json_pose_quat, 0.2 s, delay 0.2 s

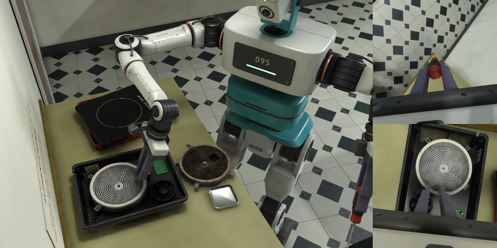R 529 -207 109, 27 -21 -94, -59 -81 2, 22. L 410 403 272, 45 14 -88, 85 25 47, 27. Base. Camera 1101 338 1035, -62 -40 -68, -55 84 0
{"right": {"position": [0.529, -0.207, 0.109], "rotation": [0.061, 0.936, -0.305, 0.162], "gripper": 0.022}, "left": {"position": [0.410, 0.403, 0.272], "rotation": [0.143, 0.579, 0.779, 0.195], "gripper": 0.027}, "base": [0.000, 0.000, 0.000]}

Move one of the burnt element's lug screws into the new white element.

{"right": {"position": [0.470, -0.126, 0.108], "rotation": [0.010, 0.985, -0.060, 0.164], "gripper": 0.023}, "left": {"rotation": [0.144, 0.579, 0.779, 0.195], "gripper": 0.000}}
